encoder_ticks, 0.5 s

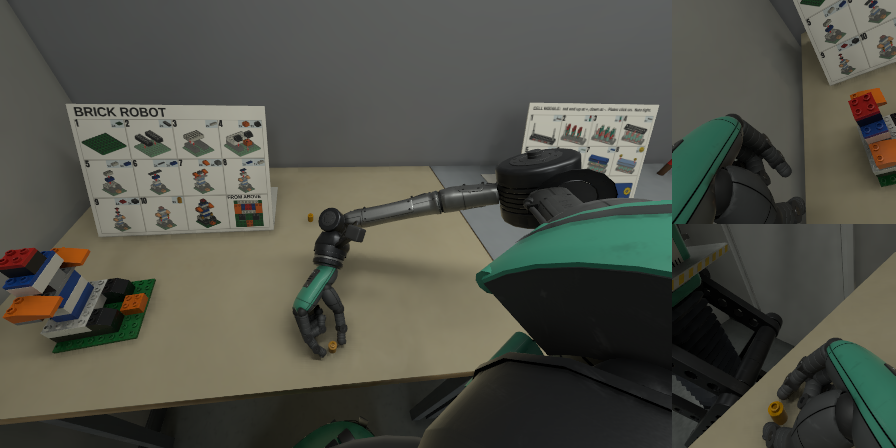R joints 74 62 -102 103 135 -74 -48, 249 -162 17, -77 3 -64, 4 100 0, 13, tips 15 28 125, 15 67 125, 6 44 75, -10 40 66, -21 39 60. L joints 94 79 -74 115 78 -72 33, 491 308 244, -1 -1 -100, -100 9 1, 11, tips 15 -28 124, 15 -66 125, 6 -43 74, -10 -40 66, -21 -39 60. Torso joints 281. Base. Head -34 40. Camera 108 -48 490, 57 -43 -69, -56 -82 5
2886,2749,890,3220,3583,1209,1498,13,15,28,125,15,67,125,6,44,75,-10,40,66,-21,39,60,3115,2948,1210,3361,2933,1228,2419,11,15,-28,124,15,-66,125,6,-43,74,-10,-40,66,-21,-39,60,281,0,0,2048,1656,2502

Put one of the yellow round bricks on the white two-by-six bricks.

2886,2749,891,3219,3583,1208,1498,0,15,37,125,16,60,125,6,44,74,-10,40,66,-21,39,59,3115,2948,1210,3361,2933,1228,2419,10,15,-29,124,15,-66,125,6,-43,73,-10,-40,66,-21,-39,59,281,0,0,2048,1658,2502
